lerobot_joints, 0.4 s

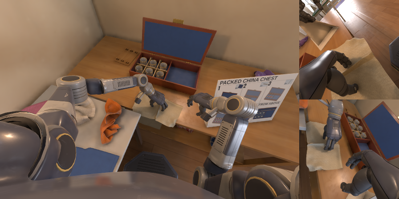R joints 3 6 8 120 25 -97 -36, 404 -176 933, 0 0 -100, 82 58 0, 46, tips 14 16 124, 24 77 125, 7 77 125, -10 40 66, -21 39 60. L joints 25 62 -104 64 109 -50 -76, 457 16 795, 0 -1 -100, 19 98 -1, 55, tips 15 -14 125, 23 -85 126, 6 -83 125, -9 -40 64, -21 -39 58. Torso joints 630. Base. Head 9 59. Camera 100 11 1476, 51 8 -86, 16 -99 0
{"right_j1.pos": 3.2, "right_j2.pos": 5.6, "right_j3.pos": 7.6, "right_j4.pos": 119.8, "right_j5.pos": 25.4, "right_j6.pos": -97.0, "right_j7.pos": -36.5, "right_grip.pos": 48, "right_thumb_x.pos": 14.4, "right_thumb_y.pos": 16.5, "right_thumb_z.pos": 124.4, "right_index_x.pos": 23.9, "right_index_y.pos": 77.0, "right_index_z.pos": 125.4, "right_middle_x.pos": 6.6, "right_middle_y.pos": 77.4, "right_middle_z.pos": 125.4, "right_ring_x.pos": -9.7, "right_ring_y.pos": 40.1, "right_ring_z.pos": 65.9, "right_little_x.pos": -21.0, "right_little_y.pos": 39.1, "right_little_z.pos": 59.7, "left_j1.pos": 25.2, "left_j2.pos": 62.2, "left_j3.pos": -103.9, "left_j4.pos": 64.1, "left_j5.pos": 109.0, "left_j6.pos": -49.9, "left_j7.pos": -76.1, "left_grip.pos": 57, "left_thumb_x.pos": 15.2, "left_thumb_y.pos": -14.0, "left_thumb_z.pos": 124.6, "left_index_x.pos": 23.1, "left_index_y.pos": -84.5, "left_index_z.pos": 126.1, "left_middle_x.pos": 6.1, "left_middle_y.pos": -82.7, "left_middle_z.pos": 124.5, "left_ring_x.pos": -9.5, "left_ring_y.pos": -40.5, "left_ring_z.pos": 64.3, "left_little_x.pos": -21.3, "left_little_y.pos": -39.3, "left_little_z.pos": 57.9, "t1.pos": 630.2, "forward.pos": 0.0, "left.pos": 0.0, "turn_left.pos": 0.0, "pan.pos": 9.0, "tilt.pos": 58.7}

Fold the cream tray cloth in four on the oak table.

{"right_j1.pos": 3.2, "right_j2.pos": 5.6, "right_j3.pos": 7.6, "right_j4.pos": 119.9, "right_j5.pos": 25.3, "right_j6.pos": -97.1, "right_j7.pos": -36.5, "right_grip.pos": 48, "right_thumb_x.pos": 14.6, "right_thumb_y.pos": 17.0, "right_thumb_z.pos": 124.5, "right_index_x.pos": 23.9, "right_index_y.pos": 76.3, "right_index_z.pos": 125.4, "right_middle_x.pos": 6.6, "right_middle_y.pos": 77.5, "right_middle_z.pos": 125.3, "right_ring_x.pos": -9.7, "right_ring_y.pos": 40.0, "right_ring_z.pos": 65.9, "right_little_x.pos": -20.8, "right_little_y.pos": 39.1, "right_little_z.pos": 59.7, "left_j1.pos": 25.1, "left_j2.pos": 62.0, "left_j3.pos": -103.9, "left_j4.pos": 63.9, "left_j5.pos": 109.0, "left_j6.pos": -49.9, "left_j7.pos": -76.3, "left_grip.pos": 24, "left_thumb_x.pos": 16.2, "left_thumb_y.pos": -28.0, "left_thumb_z.pos": 122.5, "left_index_x.pos": 22.6, "left_index_y.pos": -76.0, "left_index_z.pos": 124.9, "left_middle_x.pos": 6.1, "left_middle_y.pos": -74.9, "left_middle_z.pos": 124.2, "left_ring_x.pos": -9.6, "left_ring_y.pos": -40.4, "left_ring_z.pos": 63.7, "left_little_x.pos": -20.8, "left_little_y.pos": -39.3, "left_little_z.pos": 57.6, "t1.pos": 630.1, "forward.pos": -0.1, "left.pos": 0.0, "turn_left.pos": 0.0, "pan.pos": 9.0, "tilt.pos": 58.7}
